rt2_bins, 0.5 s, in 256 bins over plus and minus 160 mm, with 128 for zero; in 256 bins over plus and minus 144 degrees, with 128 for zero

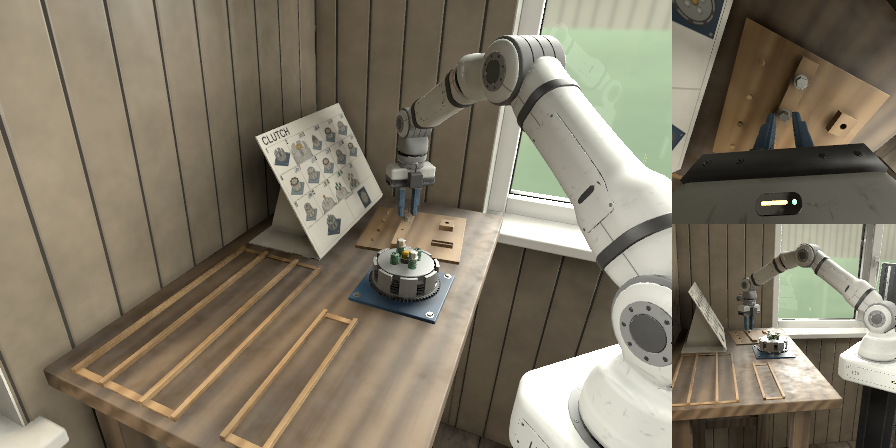R 16 -678 49, 0 0 -100, -99 15 0, 23. Base. Camera 540 220 507, -31 -84 -44, -94 34 1

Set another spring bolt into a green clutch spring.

0 128 127 121 128 128 128 201 128 128 128
